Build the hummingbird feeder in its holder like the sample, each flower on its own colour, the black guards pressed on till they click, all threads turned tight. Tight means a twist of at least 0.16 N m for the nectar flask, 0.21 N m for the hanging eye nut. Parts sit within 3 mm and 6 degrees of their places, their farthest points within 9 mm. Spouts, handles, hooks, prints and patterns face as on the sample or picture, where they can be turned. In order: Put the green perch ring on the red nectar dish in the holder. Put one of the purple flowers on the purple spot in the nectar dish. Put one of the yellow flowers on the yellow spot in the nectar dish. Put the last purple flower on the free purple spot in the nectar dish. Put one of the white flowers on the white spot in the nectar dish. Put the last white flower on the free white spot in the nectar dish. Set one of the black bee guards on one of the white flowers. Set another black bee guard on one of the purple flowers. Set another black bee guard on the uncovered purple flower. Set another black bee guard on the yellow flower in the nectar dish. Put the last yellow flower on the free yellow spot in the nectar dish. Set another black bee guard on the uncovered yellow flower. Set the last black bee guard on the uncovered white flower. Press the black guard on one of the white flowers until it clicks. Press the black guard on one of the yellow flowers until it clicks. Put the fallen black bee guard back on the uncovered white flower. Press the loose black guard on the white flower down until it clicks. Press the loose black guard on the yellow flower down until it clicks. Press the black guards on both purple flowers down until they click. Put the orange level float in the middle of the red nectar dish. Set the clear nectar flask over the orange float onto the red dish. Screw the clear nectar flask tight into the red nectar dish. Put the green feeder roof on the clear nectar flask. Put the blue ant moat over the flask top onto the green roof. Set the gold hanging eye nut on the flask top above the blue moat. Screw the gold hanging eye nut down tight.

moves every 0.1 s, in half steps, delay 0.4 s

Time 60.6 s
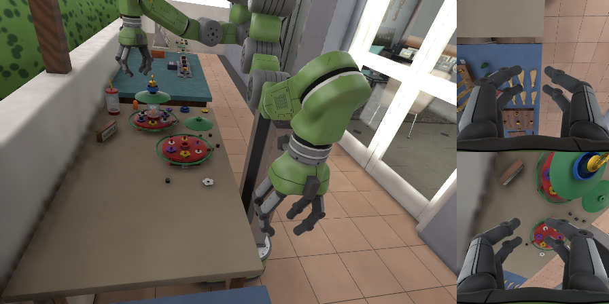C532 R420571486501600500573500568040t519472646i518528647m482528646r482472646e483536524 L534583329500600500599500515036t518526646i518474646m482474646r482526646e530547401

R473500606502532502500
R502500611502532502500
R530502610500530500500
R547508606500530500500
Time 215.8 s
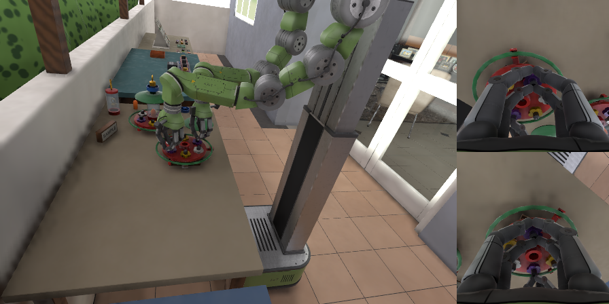C532 R487630480503600492566492425000t518493646i518506646m482511647r482500640e549569526 L460629453493600504410492542000t518506646i518493646m482494646r482507646e540562442

R504474502 L504472500
Ri500496499
hold
hold
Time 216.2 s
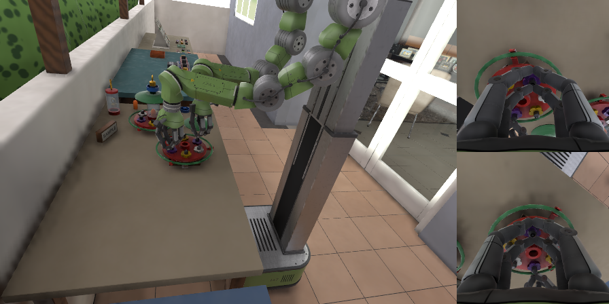C532 R487626480505600494566492425000t518493646i518506646m482507646r482494645e549568526 L459626452494600504410493543000t518506646i518493646m482494646r482507646e541562442

Lm500504498
hold
R501488508500494500500t500500499i500499499m500498499r500501500 L509490495500494500500t500500499i500502499m500501499r500498499
R494470519502486500500t500491500i500508500m500506500r500492501 L516474482500484500500t500509500i500492500m500492500r500507500
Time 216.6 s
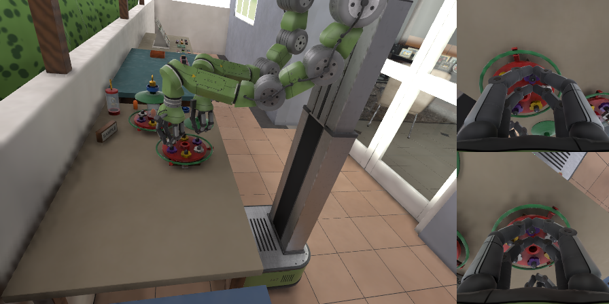C532 R487623480505600494566492425000t518493646i518506646m482507646r482494646e549566525 L460623452494600503410493543000t518506646i518493646m482494646r482507646e541562442

R484448537502476502500t500482500i500519501m500516500r500483501 L524452462500474500500t500518501i500483501m500483501r500517501
R475428550502468502500t500481501i500521501m500518501r500482501 L532434445500468498500t500519501i500480501m500480501r500519501
R469416561502466502500t500488500i500515500m500514500 L539422436500464498500r500515500
R464414569502464502500t500496500i500506500m500507500 L541418432498464498500i500493500m500493500
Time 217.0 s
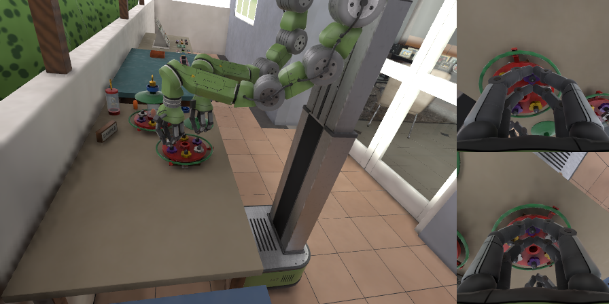C532 R487622482505600495568492427000t518492646i518506646m482507646r482493646e549565526 L460622452494600503409493540000t518507646i518493646m482493646r482507646e542562442

R461424578502464502500 L542418430498464498500r500503500
R457438586502464500500t500501500 L544418428498462498500
R452460595504464500500i500499500 L544424424500462498500t500499500i500501500r500499500
R449480601504464502500 L547430421500464496500r500499500
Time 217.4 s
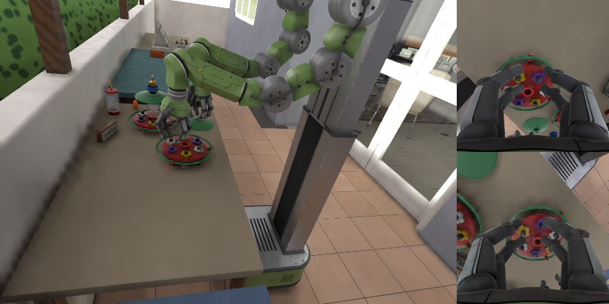C532 R482609490505600496580494441035t518474647i518525647m482523647r482477647e547560527 L466610442493600502403493521034t518526647i518475647m482476647r482524647e546561439

R447494603502464504500 L549438415500464496500
R447500603502464504500t500501500 L554446411500462496500
R446500605502464502500 L556456407498462498500
R448498605502464502500 L559466404498462498500
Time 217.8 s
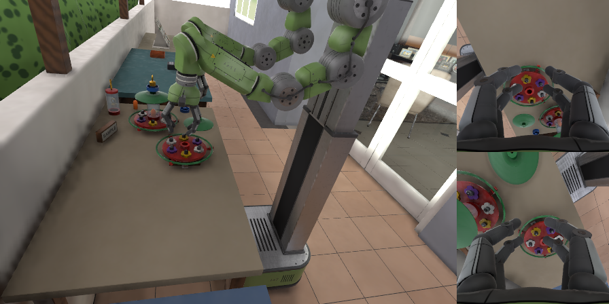C532 R473596508504600498593495463037t518474646i518527647m482525646r482475647e543552529 L474594427493600500400493495038t518527647i518473647m482474647r482527647e551556435

R449498603502464504500 L559478402500462496500
R449500597501464506500 L559488402500464496500
R454500588502464504500 L563494402500464498500
R462498572502464504500 L567498405498464498500
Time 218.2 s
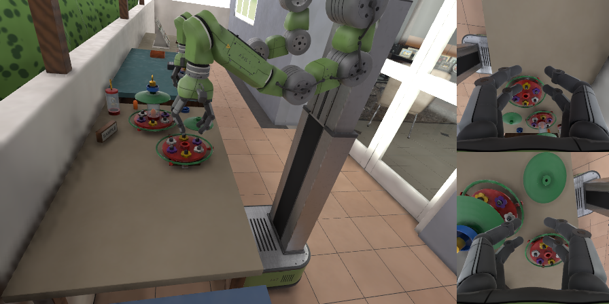C532 R462596529504600499599496487035t518475646i518526647m482525646r482475647e536548534 L484583409494600499405494469036t518526647i518474647m482474647r482526647e556549430

R472498553502468504500 L572500407498462498500
R484498537502476504500 L578500412500462498500
R492498521500484502500 L585500417500462498500
R499498510 L589500423498464498500
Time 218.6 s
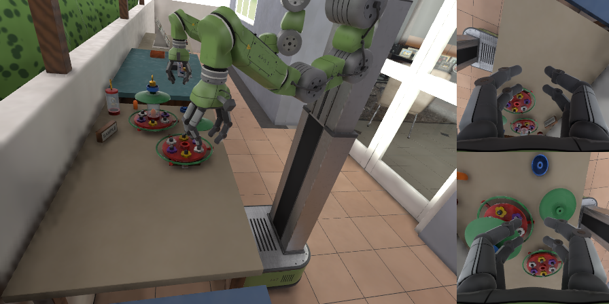C532 R452596549502600499599498513035t518475646i518526647m482525646r482474647e526544540 L496580389496600499416496446036t518526647i518474647m482474647r482526647e561546426

L592500427498464498500
R502500500 L596498434500464500500
L599498440500462500500
L601500444500464498500
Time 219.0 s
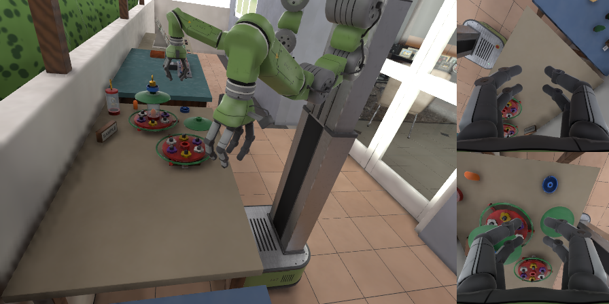C532 R447596558500600500595500531035t518475646i518526647m482525646r482474647e522542543 L511580371497600499433497425036t518526647i518474647m482474647r482526647e565545421

R502498500 L601500444500464498500
L601498444500464498500
L603498445500462498500
L603500445500464498500
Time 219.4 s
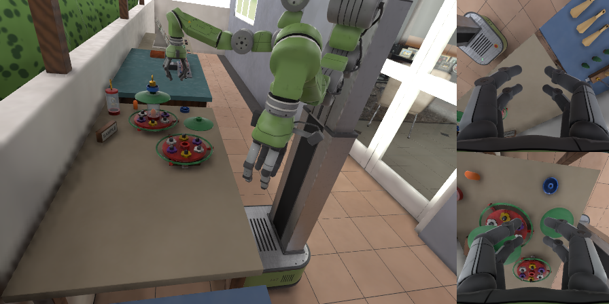C532 R447596558500600500595500531035t518475646i518526647m482525646r482474647e522542544 L530580357498600498455498411036t518526647i518474647m482474647r482526647e570544419

L603500443500464498500
L601500442500464498500
L598498446500462498500
L594498450498464498500
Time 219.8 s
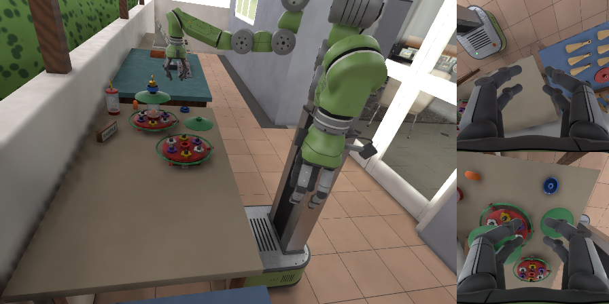C532 R447596558500600500595500531035t518475646i518526647m482525646r482475647e522542544 L551580345499600499480499402036t518526647i518474647m482474647r482526647e574543414

L583498455498464500500
L571498461500464500500
L553498472500466498500
L536498482498474498500
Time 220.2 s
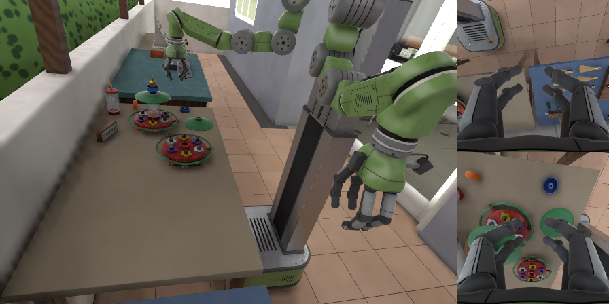C532 R447596558500600500595500531035t518475646i518526647m482525646r482474647e522542544 L571580333499600500506500400036t518526647i518474647m482474647r482526647e579541406

L521498490498484500500
hold
hold
hold
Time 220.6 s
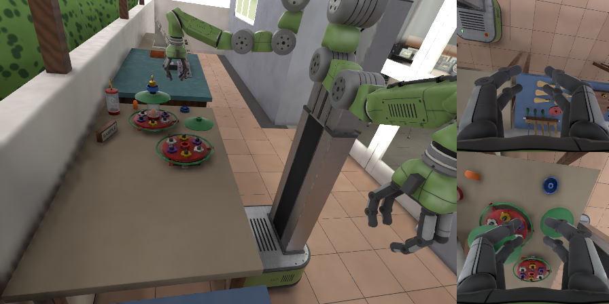C532 R447595558500600500595500531035t518475646i518526647m482525646r482474647e522542544 L586580325499600501531501405036t518526647i518474647m482474647r482526647e584539398

hold
hold
hold
B506498500
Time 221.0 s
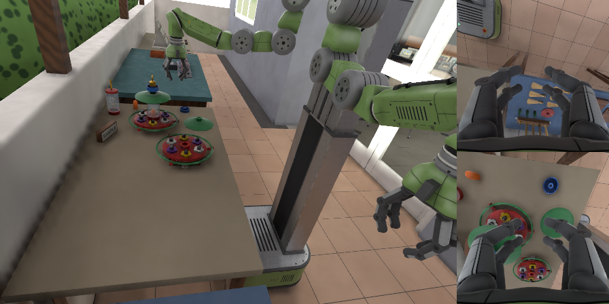C532 R447596558500600500595500531035t518475646i518526647m482525646r482474647e522542544 L589580323500600500538500407036t518526647i518474647m482474647r482526647e585539397

B515495500
B527491500
R492506503500500500500 B538488500
B547485500
B552483500
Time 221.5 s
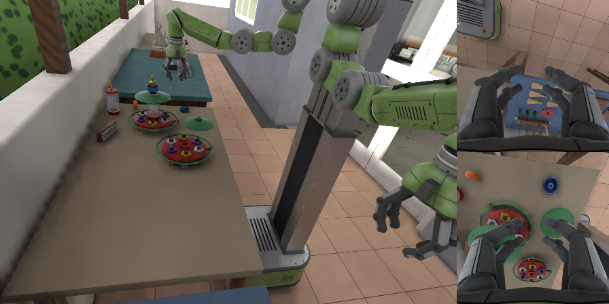C532 R447595558500600500595500531035t518475646i518526647m482525646r482474647e521542544 L589580323499600500538500407036t518526647i518474647m482474647r482526647e584539397

B555482500
B555483500
B552484500
B546485500
